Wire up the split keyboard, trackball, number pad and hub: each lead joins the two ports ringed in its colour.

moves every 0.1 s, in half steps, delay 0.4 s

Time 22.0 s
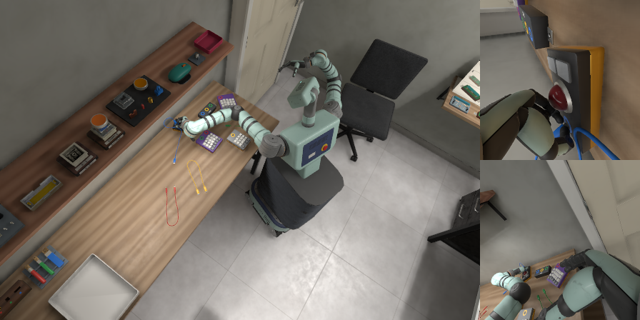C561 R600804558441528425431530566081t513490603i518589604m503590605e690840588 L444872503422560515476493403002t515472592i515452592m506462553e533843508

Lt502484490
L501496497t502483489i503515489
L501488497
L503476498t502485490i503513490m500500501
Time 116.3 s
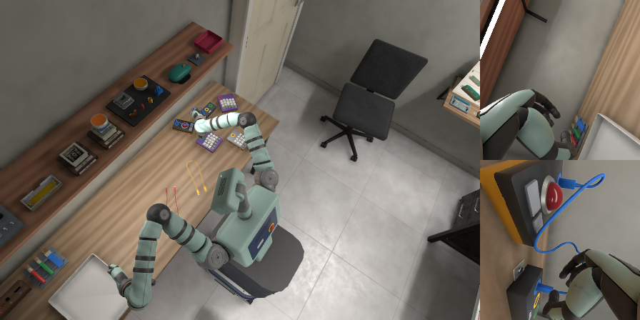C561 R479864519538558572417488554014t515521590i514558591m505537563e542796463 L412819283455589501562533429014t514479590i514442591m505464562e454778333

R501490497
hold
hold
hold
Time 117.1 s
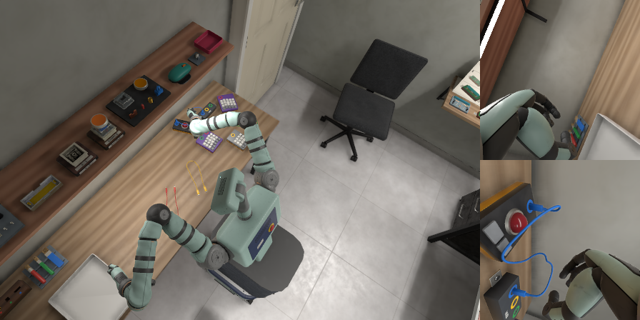C561 R474851510539558572417488555014t515521590i514558592m505537563e541789459 L411819283455589501562533429014t514479590i514442591m505464562e454778333

R502432499
R503428501
R503432501
R502450499
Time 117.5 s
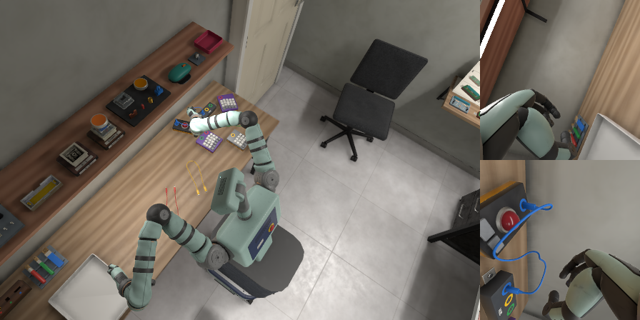C561 R474846510539558572417488554014t515521590i514558592m505537563e542787458 L411819283455589501562533429014t514479590i514442591m505464562e454778333

R503468498
R502482499
hold
hold
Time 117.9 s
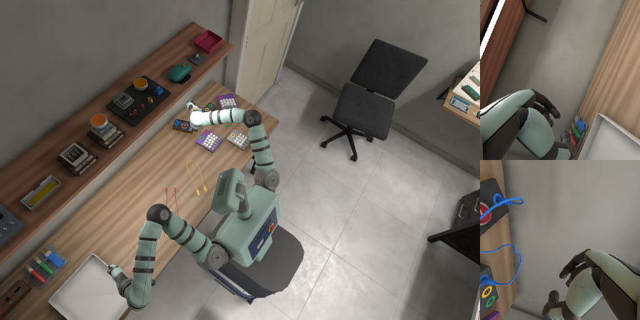C561 R475832510539558572417488554014t515521590i514558592m505537563e546781456 L412819283455589501562533429014t514479590i514442591m505464562e454778333

hold
B500497500
B500490500
B500479500
B500468500
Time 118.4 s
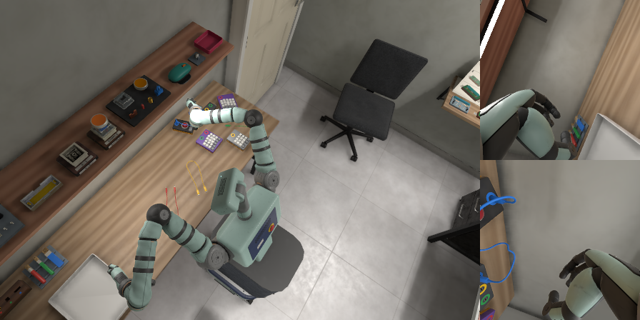C561 R474829510539558572417488554014t515521590i514558592m505537563e547780455 L411819283455589501562533429014t514479590i514442591m505464562e454778333

B500458501
B500450501
B500443500
B499438500
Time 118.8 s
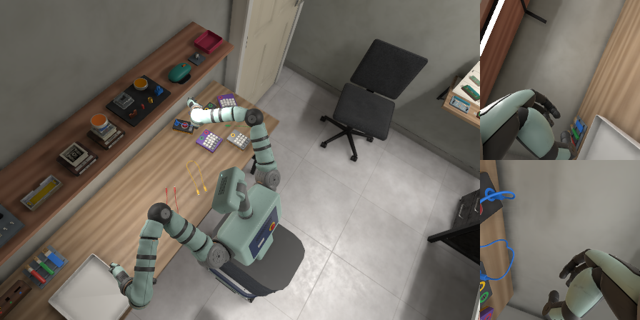C561 R476829512539557572417488554014t515521590i514558592m505537563e550780459 L413820285455589502563533429014t514479590i514442591m505464562e456778337

B499435500
B500435500
B500436500
B500439501
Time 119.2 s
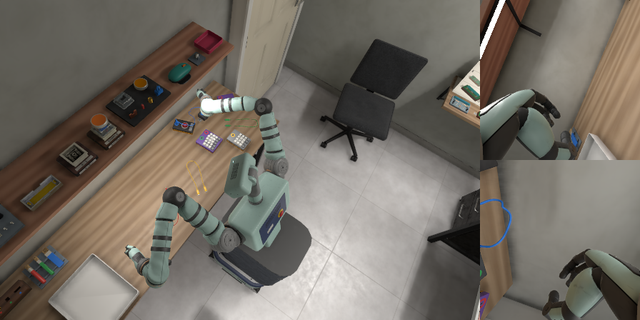C561 R489829531539558572417488554014t515521590i514558592m505537563e562780477 L426819304455589501562533429014t514479590i514442591m505464562e468778355

B500444501
B500451500
B500460500
B500469500
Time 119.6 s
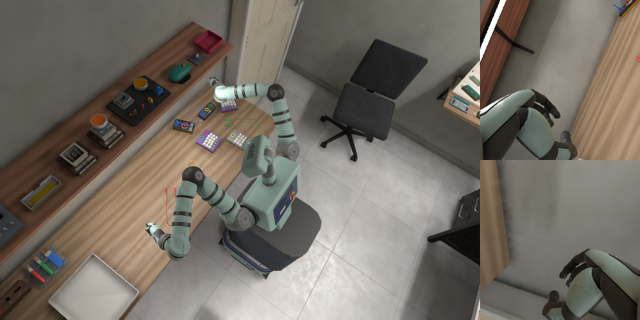C561 R505829555539558572417488554014t515521590i514558592m505537563e578780500 L443819328455589501563533429014t514479590i514442591m505464562e484778378

B500480500
B500491500
hold
hold
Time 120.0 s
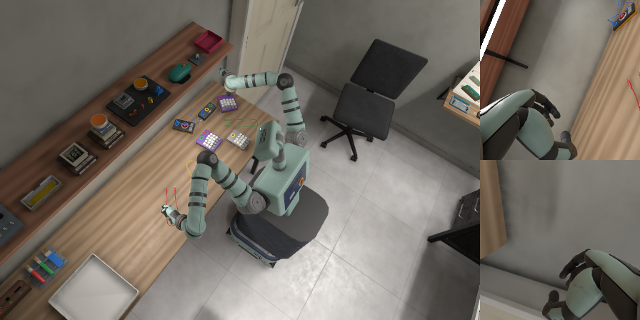C561 R518830574538558572417488554014t515521590i514558592m505537563e590780518 L455819346455589501563532429014t514479590i514442591m505464562e497778396

hold
hold
hold
hold
